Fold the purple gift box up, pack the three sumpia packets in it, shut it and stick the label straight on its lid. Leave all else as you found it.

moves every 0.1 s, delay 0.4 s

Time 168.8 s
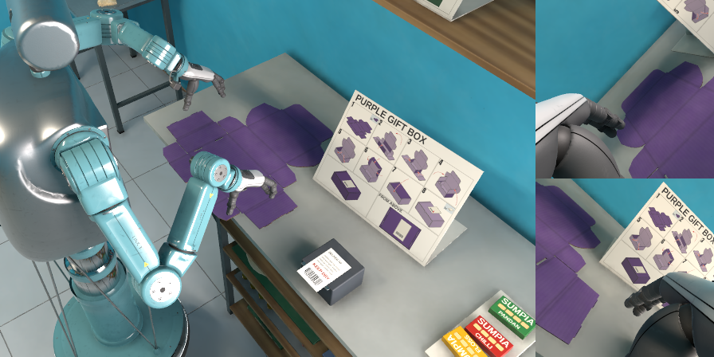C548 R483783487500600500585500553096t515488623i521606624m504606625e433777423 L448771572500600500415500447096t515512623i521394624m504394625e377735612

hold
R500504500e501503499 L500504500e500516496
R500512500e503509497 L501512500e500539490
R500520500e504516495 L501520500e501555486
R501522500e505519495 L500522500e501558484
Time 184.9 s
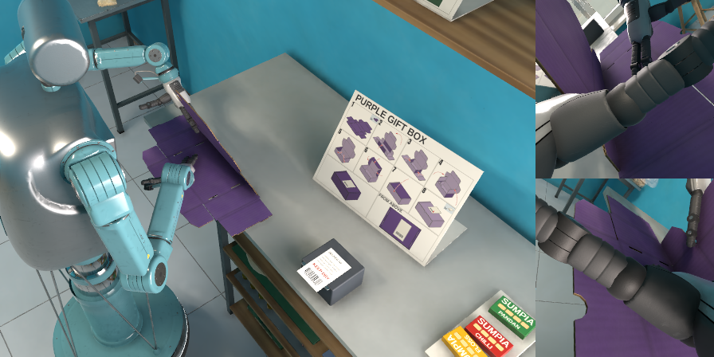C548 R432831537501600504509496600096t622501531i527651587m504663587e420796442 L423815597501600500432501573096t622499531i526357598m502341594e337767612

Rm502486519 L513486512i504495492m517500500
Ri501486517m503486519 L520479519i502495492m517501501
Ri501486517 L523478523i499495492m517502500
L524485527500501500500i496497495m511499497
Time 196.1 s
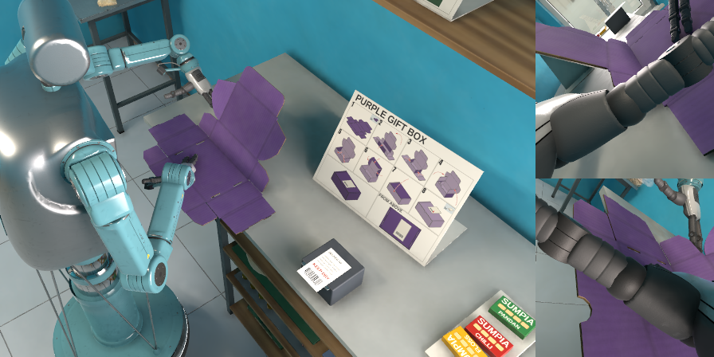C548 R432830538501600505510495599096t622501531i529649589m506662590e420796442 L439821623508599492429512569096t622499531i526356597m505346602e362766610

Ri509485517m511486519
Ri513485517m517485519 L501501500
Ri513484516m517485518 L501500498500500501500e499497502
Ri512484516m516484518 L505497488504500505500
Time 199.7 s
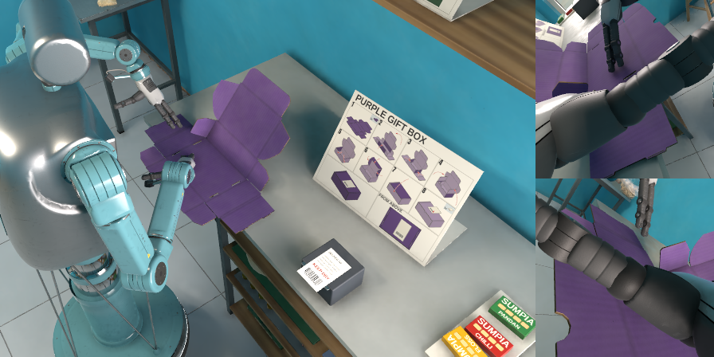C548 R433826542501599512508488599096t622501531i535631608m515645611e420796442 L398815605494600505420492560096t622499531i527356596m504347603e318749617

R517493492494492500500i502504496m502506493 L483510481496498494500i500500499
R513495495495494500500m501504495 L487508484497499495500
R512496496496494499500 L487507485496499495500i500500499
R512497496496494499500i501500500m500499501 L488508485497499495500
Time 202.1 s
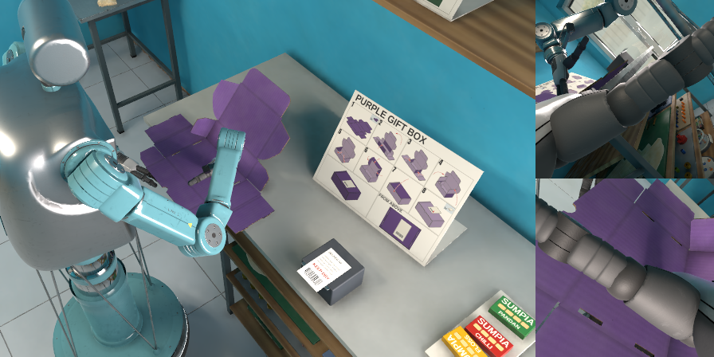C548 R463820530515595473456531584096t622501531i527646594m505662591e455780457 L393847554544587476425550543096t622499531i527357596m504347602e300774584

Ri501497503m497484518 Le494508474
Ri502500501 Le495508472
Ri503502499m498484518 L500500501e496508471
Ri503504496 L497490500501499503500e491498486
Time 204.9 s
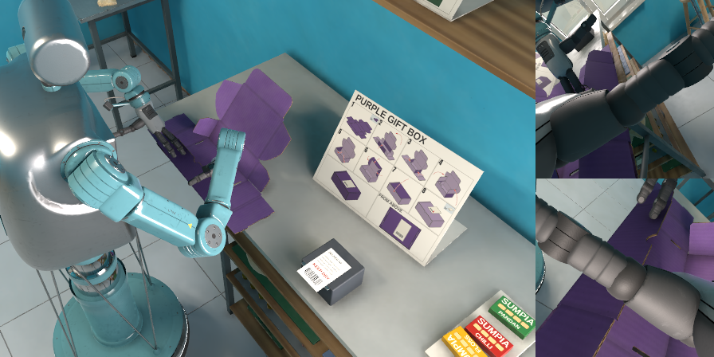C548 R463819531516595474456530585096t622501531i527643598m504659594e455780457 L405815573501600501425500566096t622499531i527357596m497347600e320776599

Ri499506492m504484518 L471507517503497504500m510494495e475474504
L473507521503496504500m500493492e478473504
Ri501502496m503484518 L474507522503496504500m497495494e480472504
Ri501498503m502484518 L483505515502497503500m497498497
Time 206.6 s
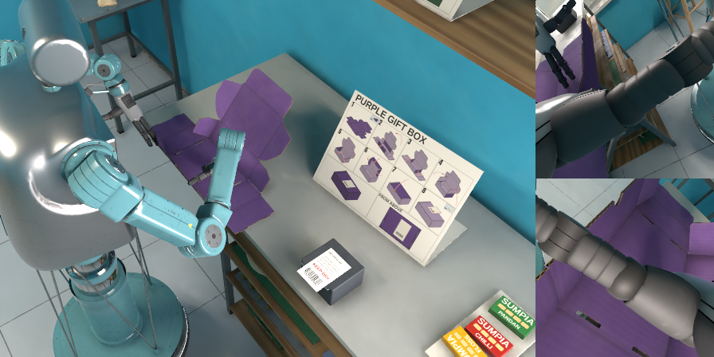C548 R463819531516595474457530585096t622501531i527643597m504659595e455781457 L388816591490599508424487564096t622499531i527357596m507348603e308758607

Ri500500501 L521507476m500493491
Rm503484518 L513510471m503494491
L505511469m504497496
Rm502484518 L501507479i501500501m503500500
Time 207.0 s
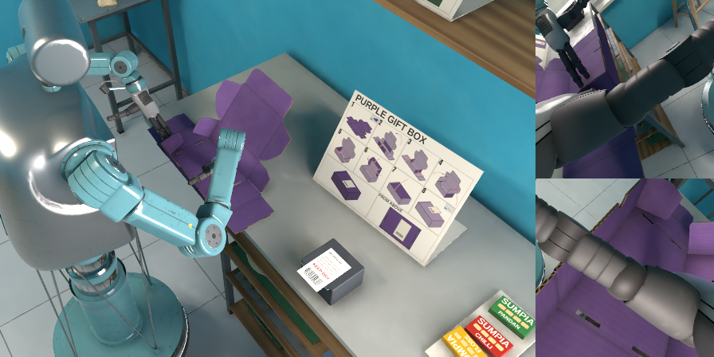C548 R463819531516595474457530585096t622501531i527643596m505659595e455781457 L401815588490599508424487564096t622499531i527357597m501349605e320769606

Ri500499501m501484518 Li502501503
L499497513
Ri500499501 L498493533i502501501e494487510
L491492541i502496495e488482512
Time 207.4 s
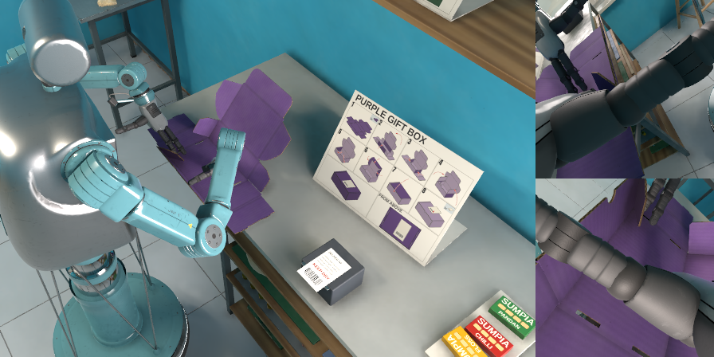C548 R463819531516595474457530585096t622501531i527644597m505659595e455781457 L406818578491599508424488564096t622499531i526357597m503344599e324774602

Ri500499500 L482494537i500494492
L470499528499499499500i499496495
L461502520498497498500i499499499
L460505510497496496500m500499498e456457502
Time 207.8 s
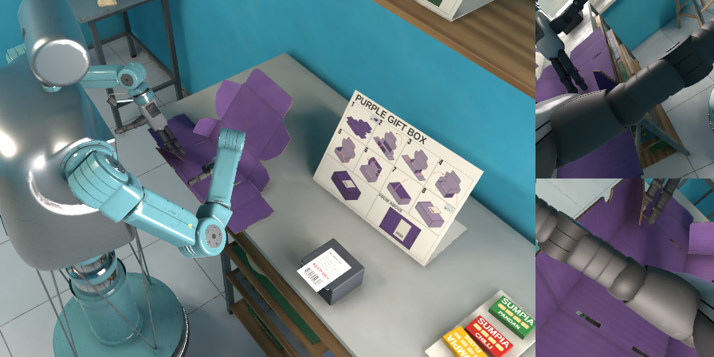C548 R463819531516595474457530585096t622501531i527643597m504659595e455781457 L405817582491599508424488564096t622499531i528359600m504346601e323773604

Ri501501500m503484518 L465507501495496494500e461462496
Ri500501500 L470511496494495493500i499501500e465483482
L475518493493495491500m500497496
Rm504484518 L480525491491495488500i500501501
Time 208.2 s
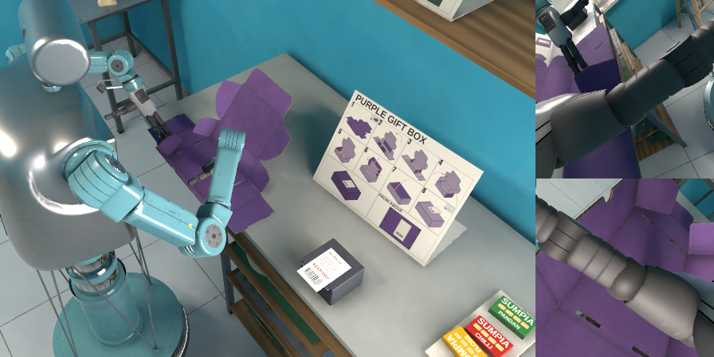C548 R463819531516595474456530585096t622501531i527643597m504659595e455781457 L393816594493600506423490563096t622499531i527355596m504346601e309760607

Ri500499501 L484529491491495487500
L488531491491496487500
Ri500499502 L493533491491497486500m500498497
Ri499499501 L500534493491497486500
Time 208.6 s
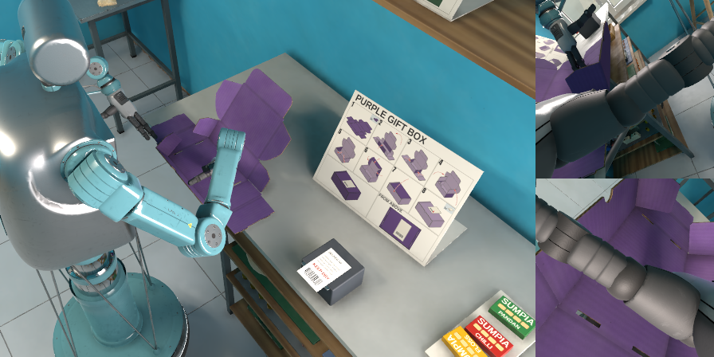C548 R463819531516595474457530585096t622501531i527644596m504659595e455780457 L381821593504600497418505558096t622499531i527356596m504347603e294752600

L508534495492497486500
Ri499503496 L515530498493498488500
Ri500506492 L522522502495499491500
Rm503484518 L525511506497500495500
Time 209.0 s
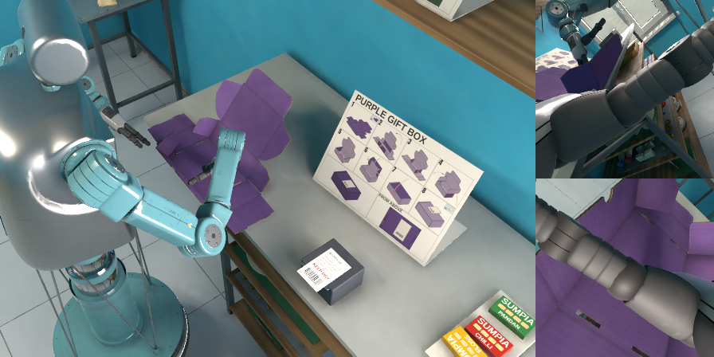C548 R463819531516595474457530585096t622501531i527644597m504659595e455780457 L376835588528594483419533549096t622499531i527356597m504347603e290767580

Ri501505492m503484518 L523498507
Ri501500499 L517486507501501503500
Ri501499502 L511476507504503506500
Rm502484518 L507470507505505508500
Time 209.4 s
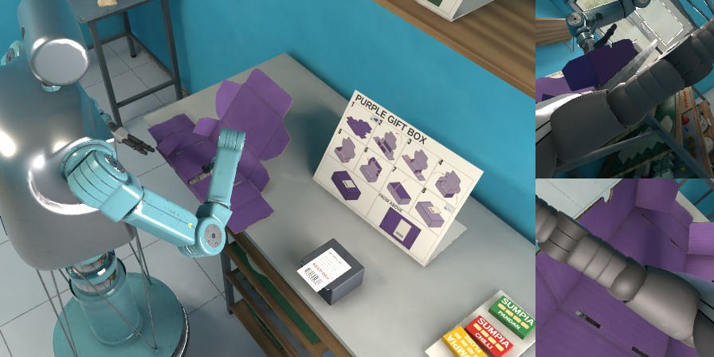C548 R463819531516595474457530585096t622501531i526645596m505659595e455780457 L382845587543587476424549543096t622499531i527356597m504347603e299778575

Ri500499500 L507467506506507509500m500494491
Ri499498502 L510466503507508510500e499473537
L514466499507508510500i498499498m499494491
L518468494507508510500
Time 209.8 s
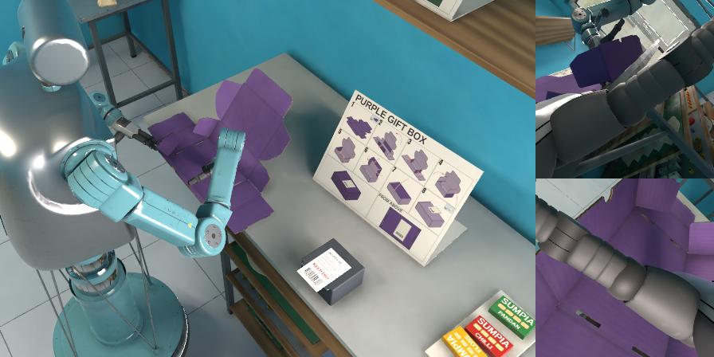C548 R463819531516595474457530585096t622501531i527646595m505659595e455780457 L390841590540588476424547545096t622499531i527356597m504347603e302778580

Ri500499501 L520472489507508509500i499500500m498494491
Rm503484518 L518478488505506507500m497494491
L510488493502503503500i500500501
L498500503500500500500m500494491
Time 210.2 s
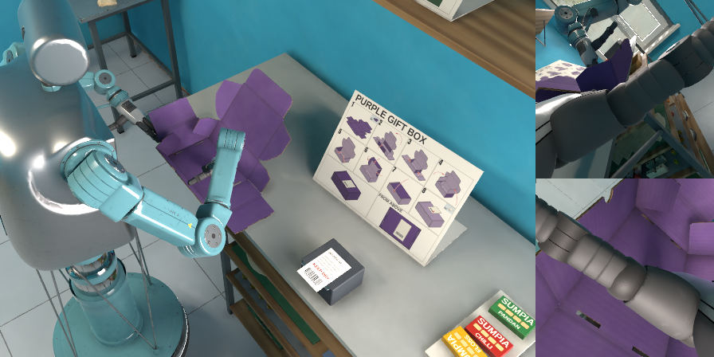C548 R463819531516595474457530585096t622501531i527644596m504659595e455781456 L393827592524595482424530558096t622499531i527357597m505347603e301767595

Ri501500501m503484518 L483513516497498497500m502494491
L472519526496496496500m505494491
L466515530498496498500m507494491
Ri500498502 L465506530500497500500m504496493
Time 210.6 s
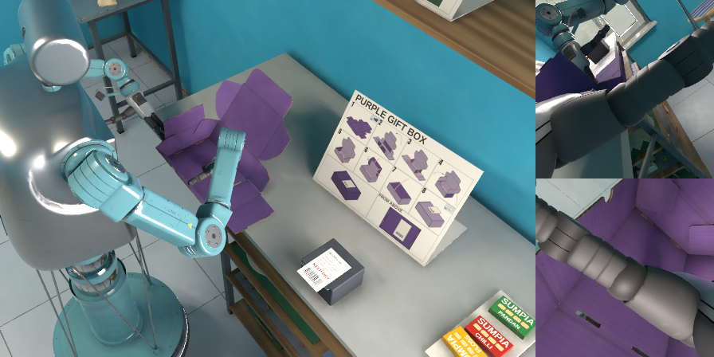C548 R463819531516595474457530585096t622501531i526643596m504659595e455781457 L399818588513599489427517566096t622499531i526356596m502346601e308763604

Ri500502496 L465497530502498502500i501500499m499502502
Ri501505492 L467488529503499504500m497507509
Ri500504493 L476479525504501505500i500500499m497507509
Ri500499501 L487471521505502506500
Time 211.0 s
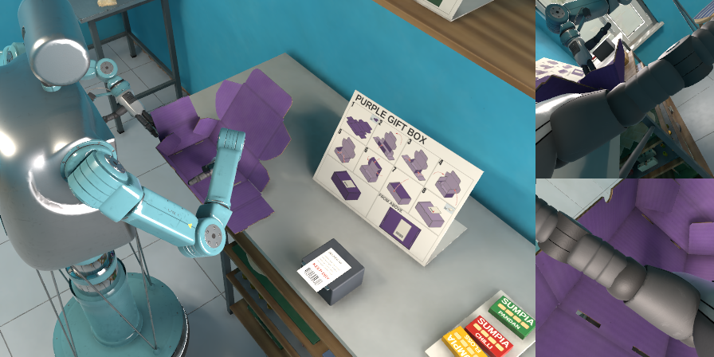C548 R463819531516595474457530585096t622501531i527644597m504659595e455781457 L388823597517597486425522562096t622499531i526356597m507341595e301760600

Ri499497505 L500461517506503508500
Ri499497506 L510456513507503508500
L518458508507504508500
L525464502506504508500
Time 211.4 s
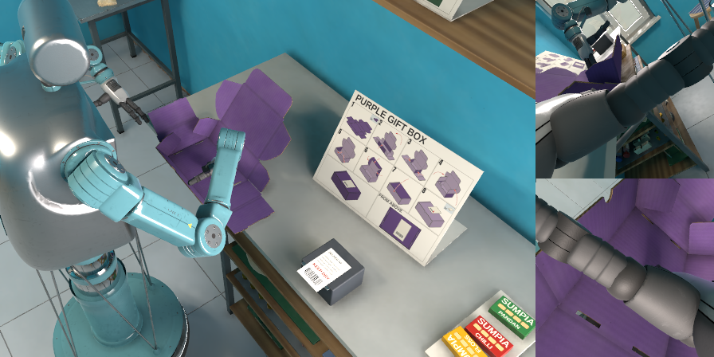C548 R463819531516595474457530585096t622501531i527647591m504659595e455781457 L374817610513599490423516562096t622499531i527357596m505346600e293749601

Ri500499501 L535471495506504507500
Ri501502497 L542477489506503506500
Ri501504494 L545480485506503506500e560427531
Ri501502496 L546485482506503506500e567434519
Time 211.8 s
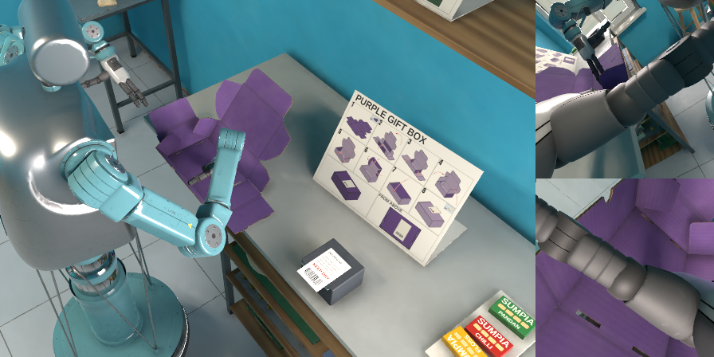C548 R463819531516595474457530585096t622501531i527645596m504659595e455781457 L377801615502600499425503567096t622499531i526356596m505347601e296741607

Ri500498502 L545494475505503505500
Ri499497504 L541501472504501504500
L537509467503501503500
Ri500499502 L534516465503500502500
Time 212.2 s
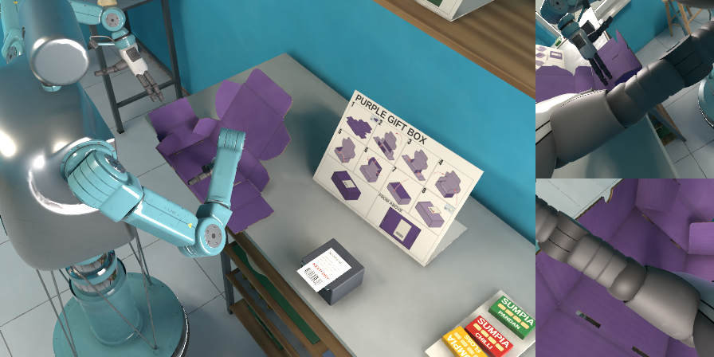C548 R463819531516595474457530585096t622501531i527647593m504659595e455781457 L395789611490599510430487570096t622499531i526356596m505347601e323709624

Ri500499501 L531522465503500502500
L526529469
Rm502484518 L520537476500500500500e542521494
Ri500499501 L514535483e526529500
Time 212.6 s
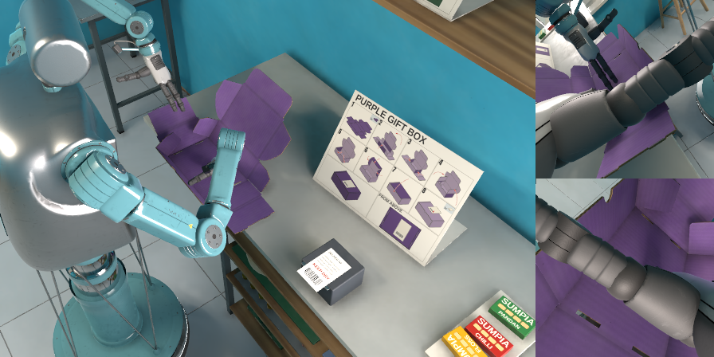C548 R463819531516595474457530585096t622501531i527644596m504659595e455781457 L412790598484597516433477570096t622499531i526356596m505347601e352697623

Ri500500501 L507521492e511518501
L502507498500500499500e502507501
L501501501e500501500
Ri500500499 Le500501500
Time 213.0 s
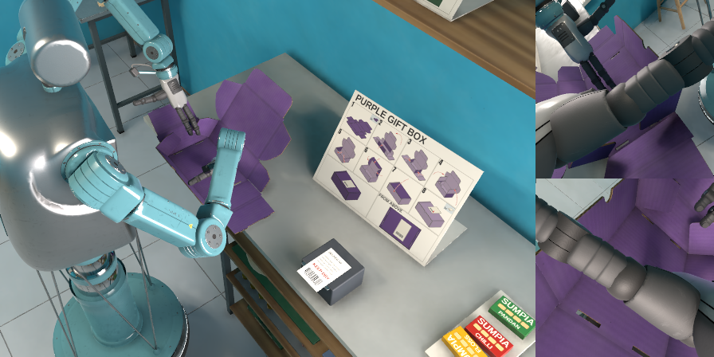C548 R463819531516595474457530585096t622501531i527644596m504659595e455781457 L421801587481596519434473570096t622499531i526356596m505347601e369699619

Ri501505493
Ri501505492
Ri501505492m503484518 L499494503
Ri500502497 L494478509
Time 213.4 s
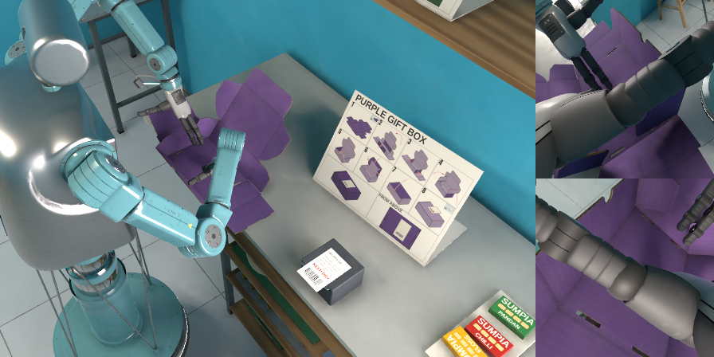C548 R463819531516595474457530585096t622501531i527644597m504659595e455781457 L423806585482597519433474570096t622499531i526356596m505347601e372704619

Ri500500499 L487466514500499500500
Ri500499501 L479467516499496499500
Ri500499501 L471474516499494499500
L463482516499492499500
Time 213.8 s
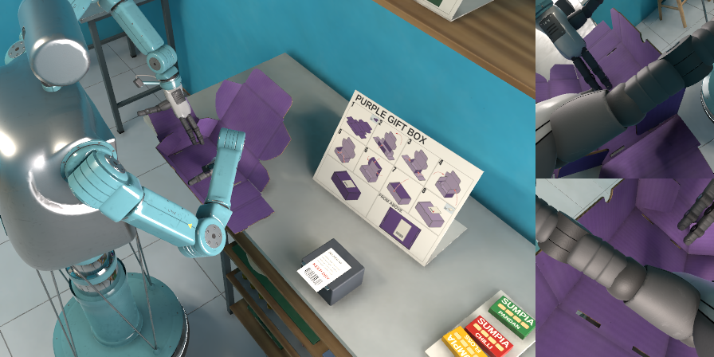C548 R463819531516595474457530585096t622501531i527647593m504659595e455781457 L423805585482597519433474570096t622499531i526356596m505347601e371703620

Ri500504494 L456487515498489498500
Ri500506492 L454489515498488498500
L458490513498489498500
Ri501503495 L469494509498493499500
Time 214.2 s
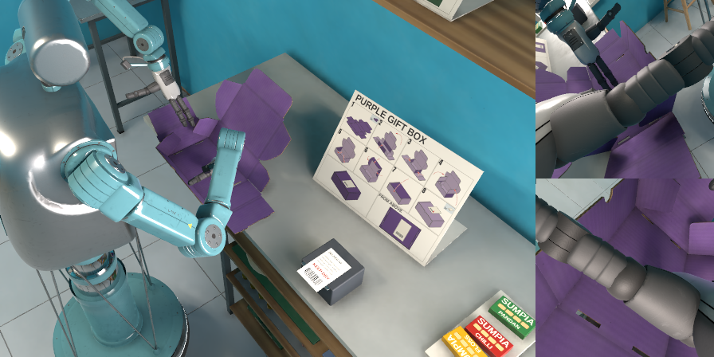C548 R463819531516595474457530585096t622501531i527644597m504659595e455781457 L414792591483597517429476567096t622499531i526356596m505347601e353698623

Ri500498503 L479496506499495500500
Ri500497505 L484497505500496500500e464580481
L483497506500496500500
Ri500498502 L478496508499495500500
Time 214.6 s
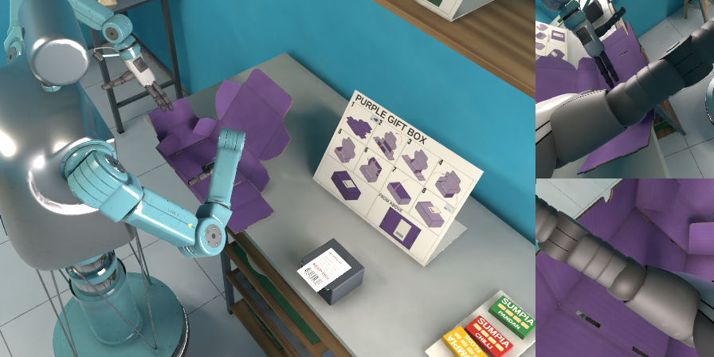C548 R463819531516595474457530585096t622501531i527648591m504659595e455781457 L395787597485598512419481555096t622499531i526356596m505347601e320707622

Ri500498502 L469493511499492499500
L462492513499490499500
L473496509499493500500
L490499504
